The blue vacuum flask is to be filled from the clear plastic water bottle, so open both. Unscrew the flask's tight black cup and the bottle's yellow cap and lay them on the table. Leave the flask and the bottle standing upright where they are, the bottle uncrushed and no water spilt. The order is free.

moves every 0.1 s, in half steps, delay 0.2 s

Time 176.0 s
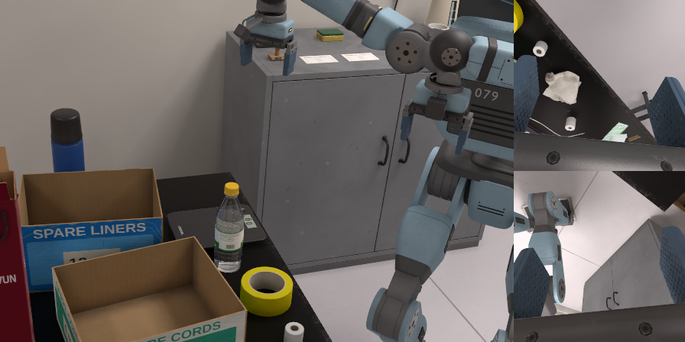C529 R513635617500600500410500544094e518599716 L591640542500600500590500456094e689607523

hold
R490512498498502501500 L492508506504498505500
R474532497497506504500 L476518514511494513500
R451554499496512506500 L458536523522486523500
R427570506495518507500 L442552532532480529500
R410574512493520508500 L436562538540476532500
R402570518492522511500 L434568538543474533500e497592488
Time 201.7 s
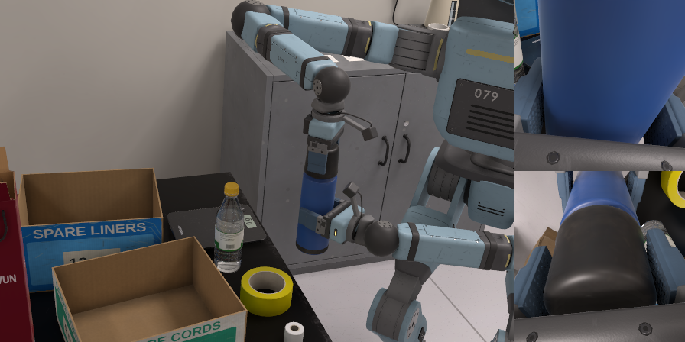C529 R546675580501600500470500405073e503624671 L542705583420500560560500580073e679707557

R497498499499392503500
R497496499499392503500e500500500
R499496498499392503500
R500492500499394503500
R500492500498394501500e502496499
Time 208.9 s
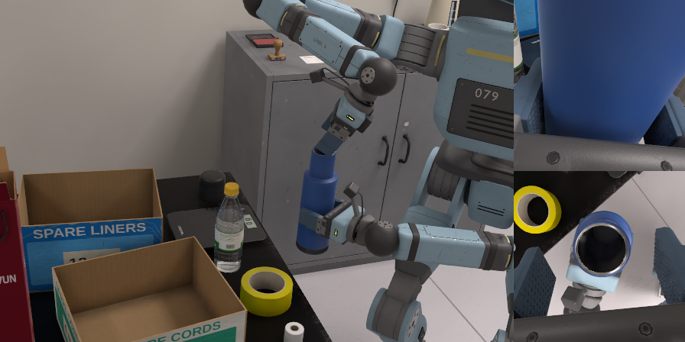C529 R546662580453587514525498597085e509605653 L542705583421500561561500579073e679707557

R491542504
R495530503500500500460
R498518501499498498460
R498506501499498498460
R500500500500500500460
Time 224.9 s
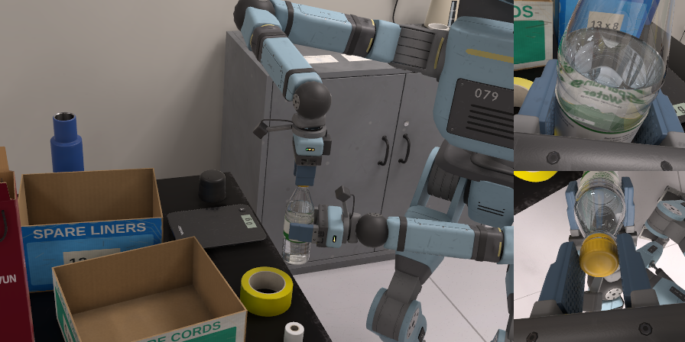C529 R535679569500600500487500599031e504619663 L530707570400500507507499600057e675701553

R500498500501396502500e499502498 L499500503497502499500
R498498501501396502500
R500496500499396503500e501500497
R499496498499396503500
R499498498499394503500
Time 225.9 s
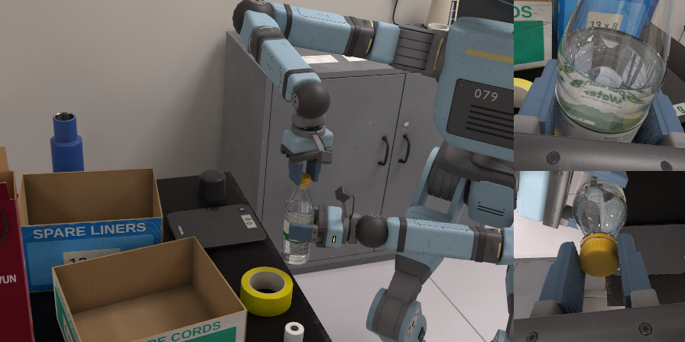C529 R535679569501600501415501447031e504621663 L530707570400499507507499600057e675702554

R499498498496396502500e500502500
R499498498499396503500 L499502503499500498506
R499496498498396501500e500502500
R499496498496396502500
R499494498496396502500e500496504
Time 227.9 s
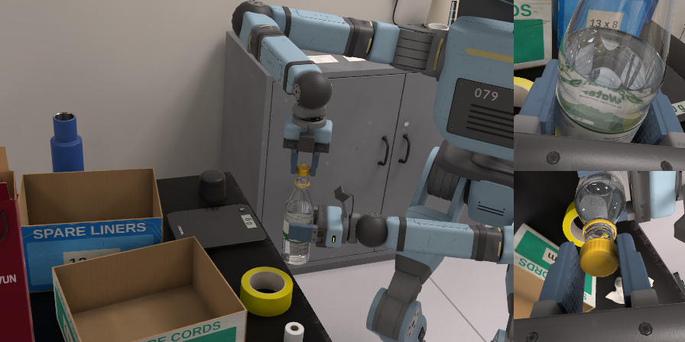C529 R534673570500600500599500487031e503622665 L530707570400500507507500600056e675700553

R412530576500520500500e499526594
R413546578500520500500
R415550577500520500500
R416554579501518502500
R419556577501516502500
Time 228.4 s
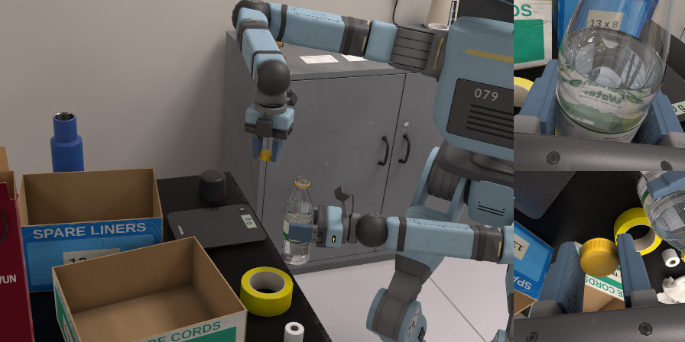C529 R513677588500600500595500468031e503627688 L530707570400500507507500600056e675700553

R421560576500518500500
R424562577500518500500
R424562577501516502500
R426564576501516502500
R427568575500518500500
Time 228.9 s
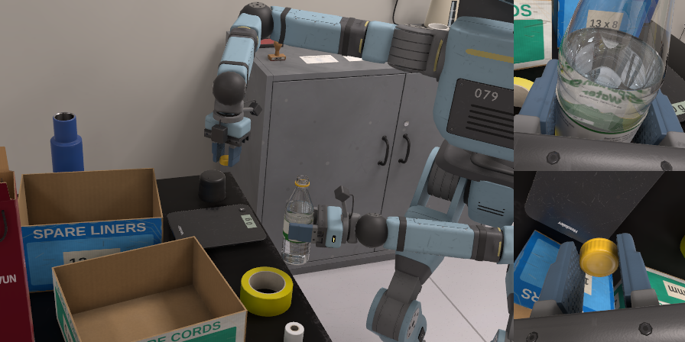C529 R490693610500600500588500452031e507635708 L530707570400500507507500600056e675700553

R430570576500518500500
R432574575500518500500
R436578571500520500500
R446582562501520502500
R456584552501518502500
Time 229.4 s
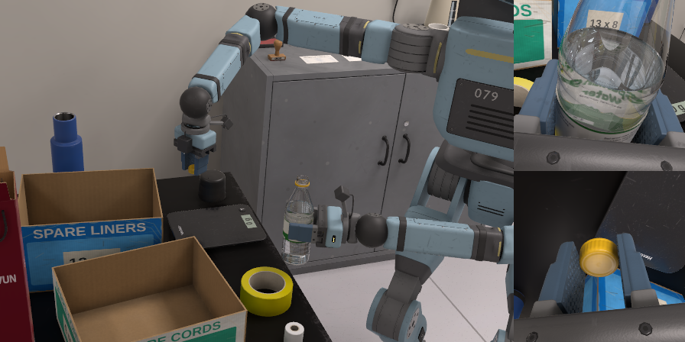C529 R471712631501600500578500438031e511638718 L530707570400500507507500600056e675700553

R475578530498514501500
R490566511498510501500
R497550504
R500536500
R502522499e492498484
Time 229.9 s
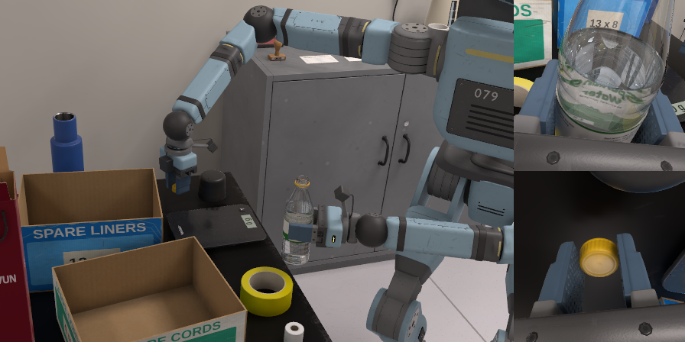C529 R461734642500600500568500427031e510640715 L530707570400500507507500600056e675700553

R502516499500500500520 Le501502502
hold
hold
hold
hold
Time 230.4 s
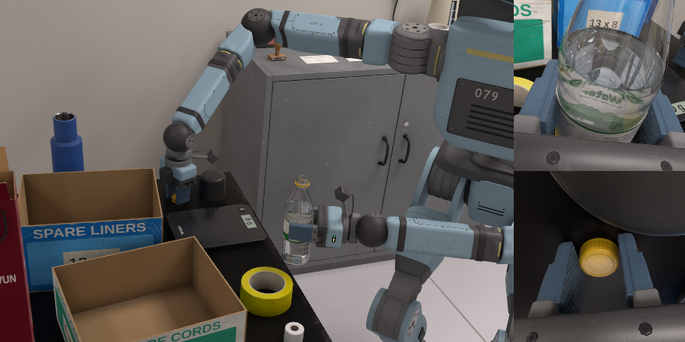C529 R461740642500600500568500426050e508640712 L530707570400500507507500600056e675700553

hold
hold
R501480502500500500505
R504454498
R515422486500496500500
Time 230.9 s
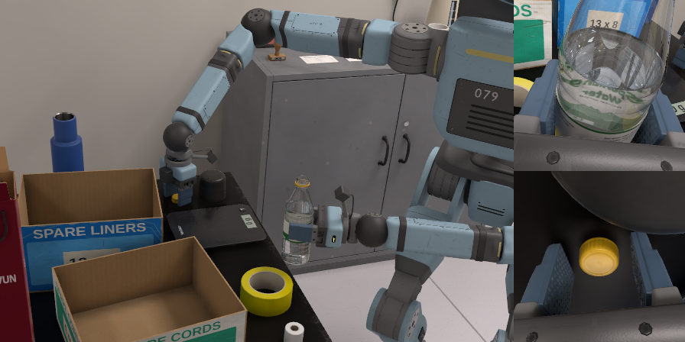C529 R461740642500600500568500426051e508640712 L530707570400500507507500600056e675700553

R532402474500492500500
R552400455500492500500
R568408443500492500500
R574416433502492499500
R579420429502494499500
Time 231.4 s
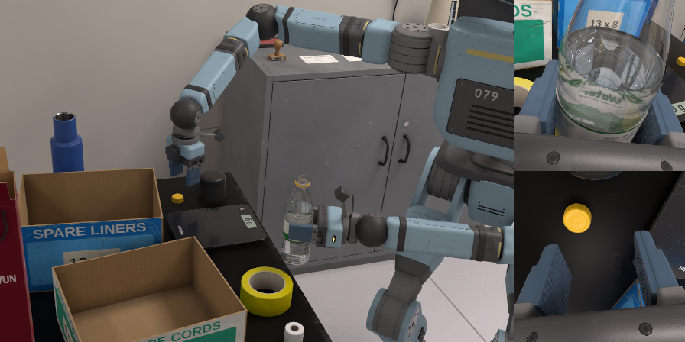C529 R467720636500600500571500430056e511639719 L530707570400500507507500600056e675701554

R581424425500494500500
R581428423500492500500
R582430421500492500500
R583432420499494498500e479484439 Le499498498
R582436421499494498500e480478432
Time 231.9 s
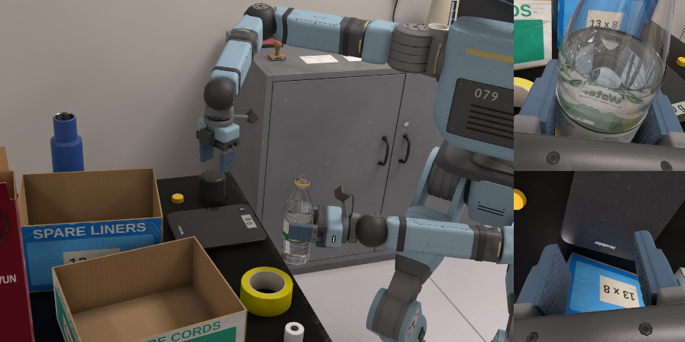C529 R489698616499600500576501435056e509637713 L530707570400500507507500600056e675700553

R581434419500494500500
R584438417502492499500
R584440417500492500500
R583442415499492498500e491470404
R583448415499492498500e497466397
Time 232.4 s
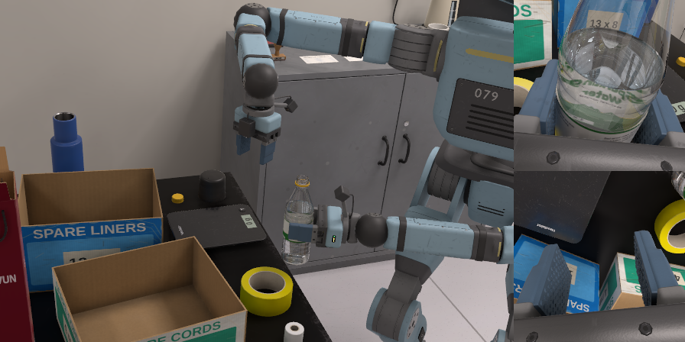C529 R511680594499600500580501440056e504632693 L530707570400500507507500600056e675700553

R579462420500492500500e502472399
R568482429500494500500e506484411
R541514456500496500500e504498445
R518542482499496498500e501508479
R504552498
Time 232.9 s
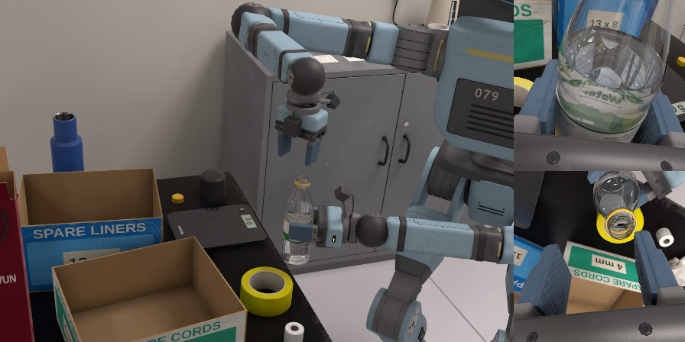C529 R533668572499600501584501445056e503625667 L530707570400500507507500600056e675700554

R500550500
R500540500
R500528500498500501496
R499514503
R501504502500500500496
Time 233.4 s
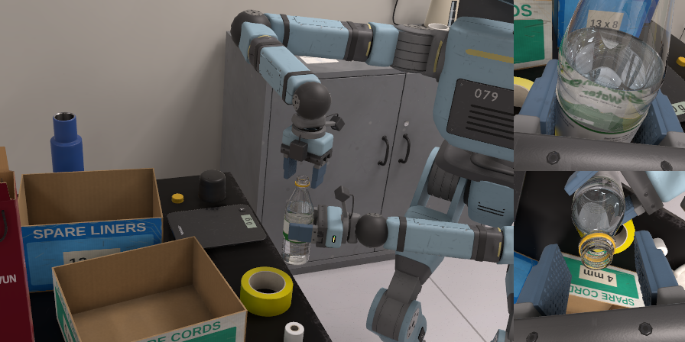C529 R535680569500600500585500447056e503629664 L530707570400500507507500600056e675700553

hold
R500498500500500500496
hold
R500500500500500500496
hold
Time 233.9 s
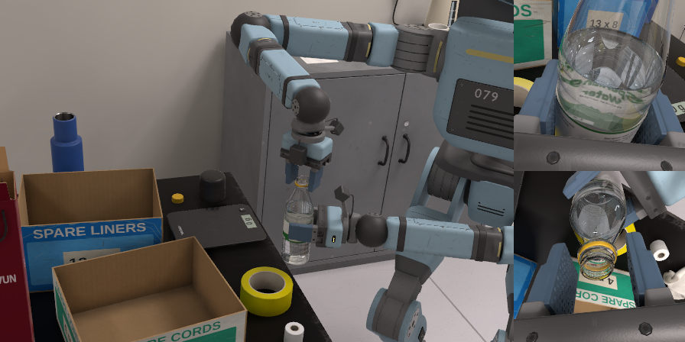C529 R535682569500600500585500447044e503629664 L530707570400500507507500600056e675700553

R500500500500500500496
R501498502
R501498502500500500496
hold
R500500500500500500496
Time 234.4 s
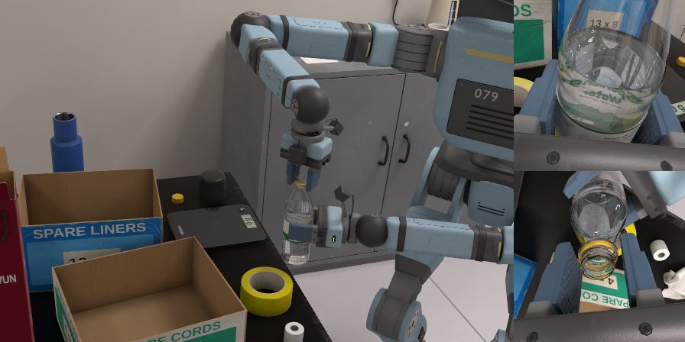C529 R535682569500600500585500447036e503629664 L530707570400500507507500600056e675700553

hold
R500500500500500500496
hold
R502500499500500500496
hold
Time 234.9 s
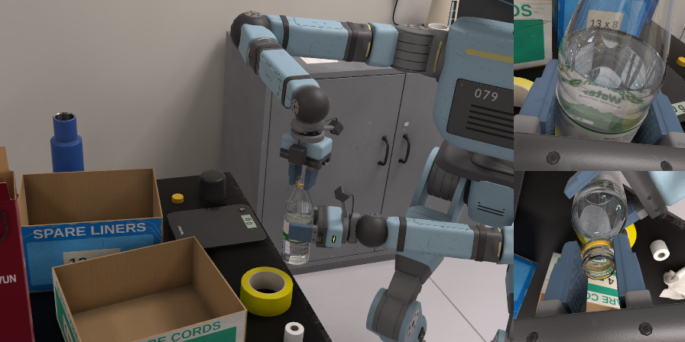C529 R535682569500600500585500447025e503629664 L530707570400500507507500600057e675700553

hold
L501498502498500501506
hold
L500498500498500501506
R500498500
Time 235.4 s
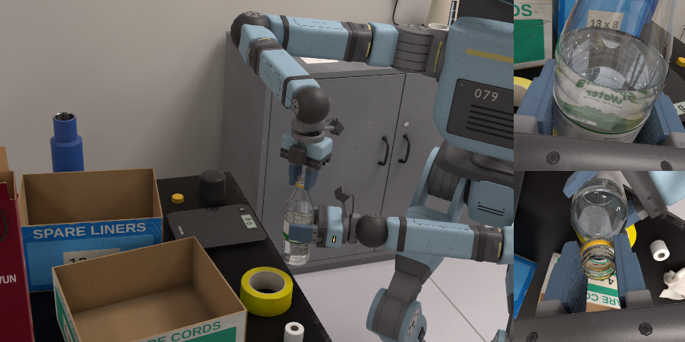C529 R535682569500600500585500447025e503629664 L530707570400500507507500600060e675701553

hold
L501498502
L501498502500500500506
hold
hold
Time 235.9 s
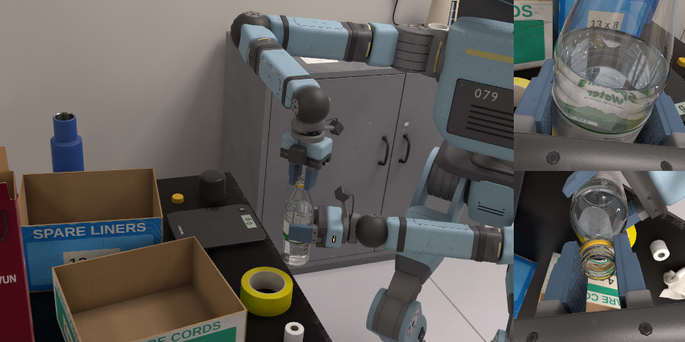C529 R535682569500600500585500447026e503629664 L530707570400500507507500600061e675701554

L500498500500500500533
hold
hold
hold
R498496501
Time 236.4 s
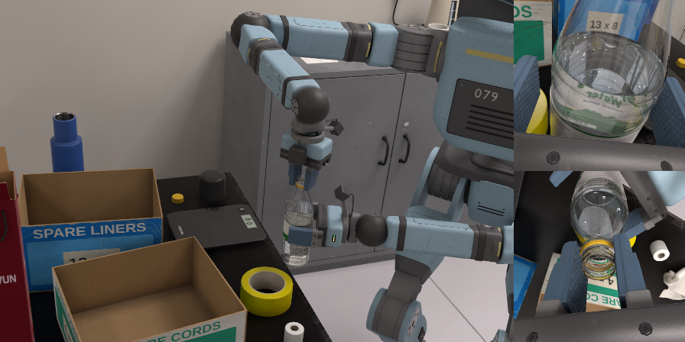C529 R535682569500600500585500447026e503630664 L530707570400500507507499600094e675700553

R489496501
R477498502
R460498504
R449496505
R444496505e499496516
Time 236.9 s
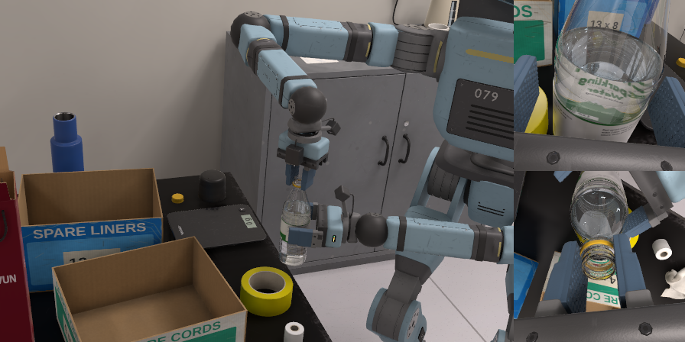C529 R531683570500600500585500447026e503630666 L530707570400500507507500600094e675700553

R442498504
R437498504
R434500505
R432502506
R435508507
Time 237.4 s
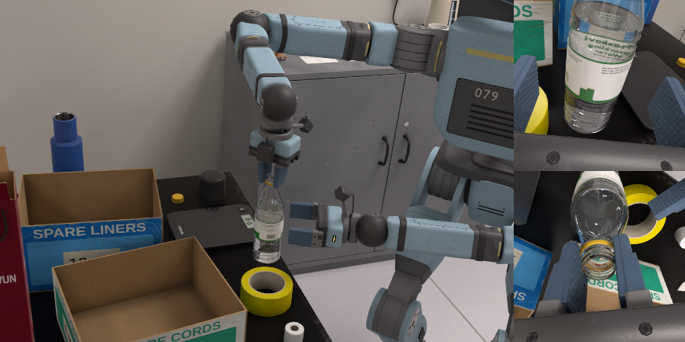C529 R516683571500600500585500447026e502630669 L530707570400500507507500600094e675700554

R436518506
R444526505e500504504
R464530504e500502500
R485528501
R497518499
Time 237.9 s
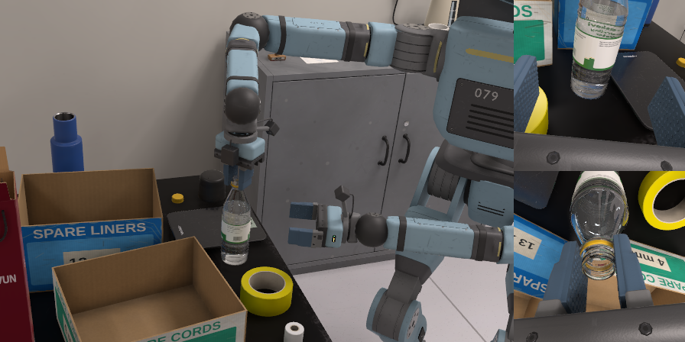C529 R499687572500600500585500447026e502632672 L530707570400500507507500600094e675700553

R500510500501500502530
hold
R501500502500500500500
hold
hold
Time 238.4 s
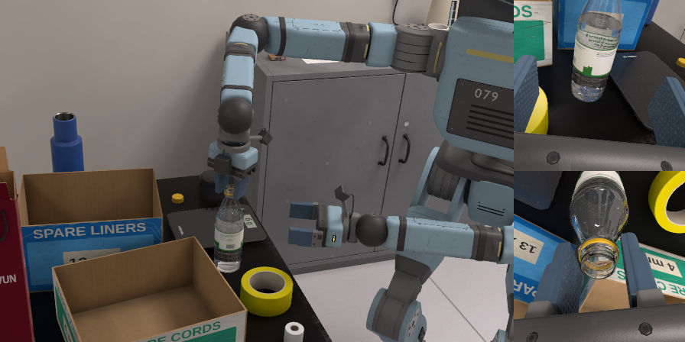C529 R497692572499600500585501447047e502633671 L530707570400500507507500600094e675700553

hold
hold
hold
hold
R502478499 L509500500
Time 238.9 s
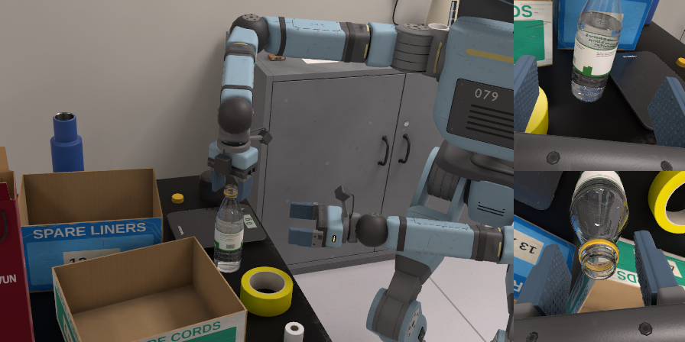C529 R497692572500600500585500447056e502633672 L530707570400500507507500600094e675700553

R502452499 L521500498
R504424503 L539500497
R508402507e502468508 L549498496
R517390516 L554500496
R528394526 L552500497
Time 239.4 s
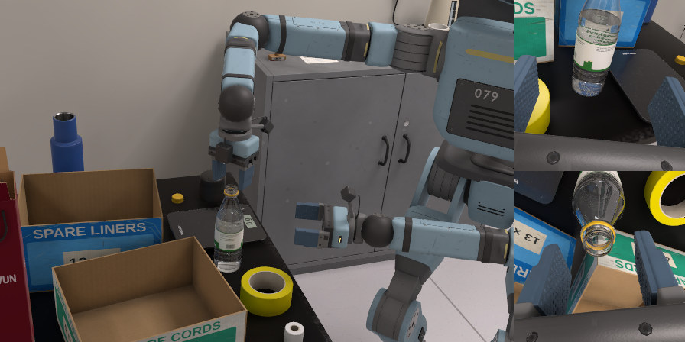C529 R497682573500600500585500447056e502631672 L535707570400500507507500600094e679699548

R530418530 L541500498
R526446525 L530500497
R515474513 L515500499
hold
hold
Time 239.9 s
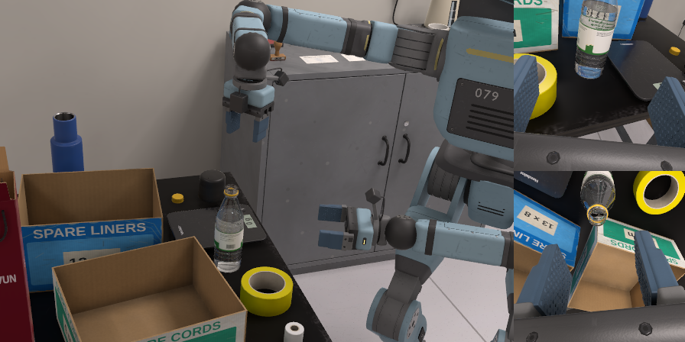C529 R504657579499600500585500447056e503625678 L547707568400500507507500600094e690697539

hold
hold
hold
hold
hold
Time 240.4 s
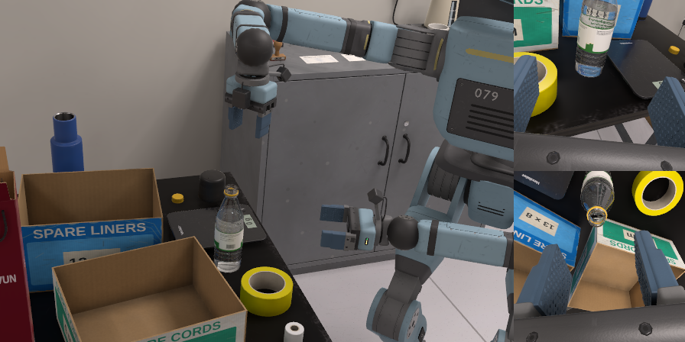C529 R504657579500600500585500447056e503625678 L547707569400500507507500600094e690697539

hold
hold
hold
hold
hold
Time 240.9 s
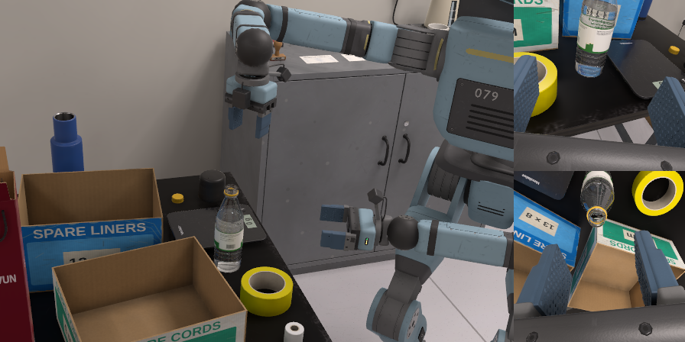C529 R504657579500600500585500447056e503625678 L547707569400500507507500600094e690697539

done
